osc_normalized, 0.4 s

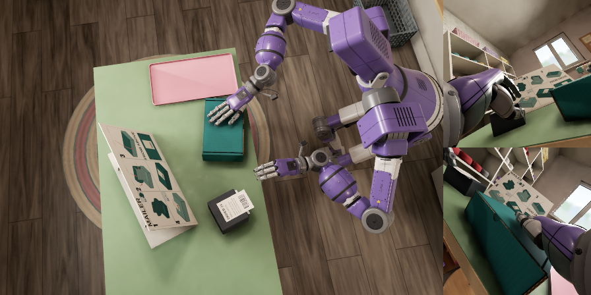R 594 -45 832, 40 18 -90, 79 43 44, 27, tips 57 103 74, 27 139 101, 4 151 105, -17 145 97. L 523 211 879, 88 0 -48, -47 -19 -86, 25, tips 15 -26 125, 21 -67 125, 4 -67 125, -13 -67 122. Base. Camera 706 690 2435, -4 -36 -93, -99 15 -2

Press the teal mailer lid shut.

[-0.232, -0.216, 0.031, -0.037, 0.093, 0.388, 0.42, -0.012, 0.007, 0.000, 0.000, 0.029, -0.021, 0.000, 0.014, -0.021, 0.000, 0.000, 0.000, 0.122, 0.386, -0.014, 0.223, -0.059, 0.311, 0.47, 0.000, 0.000, 0.000, 0.000, 0.000, 0.000, 0.000, 0.000, 0.000, 0.000, 0.000, 0.000, 0.000, 0.000, 0.000]
